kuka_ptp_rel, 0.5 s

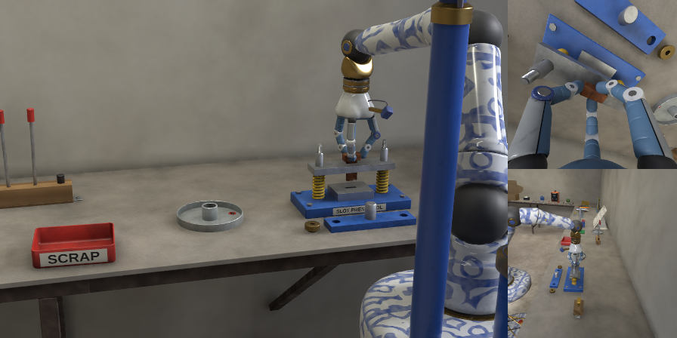R joints 30 29 50 88 -23 73 -66, 536 39 129, 0 0 -100, 2 100 0, 21, tips 0 -23 146, 14 7 145, -15 7 146. Torso joints 399. Base. Camera -1044 708 657, 92 -25 -32, -26 -97 0

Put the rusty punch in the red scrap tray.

PTP_REL {A1 -2.54, A2 -2.90, A3 0.63, A4 -13.66, A5 3.45, A6 14.28, A7 -0.51}
GRIP(4.7)
SET_thumb({thumb_x 0.0, thumb_y 3.7, thumb_z -2.1})
SET_index({index_x -5.6, index_y -1.2, index_z -3.7})
SET_middle({middle_x 5.7, middle_y -2.2, middle_z -4.0})
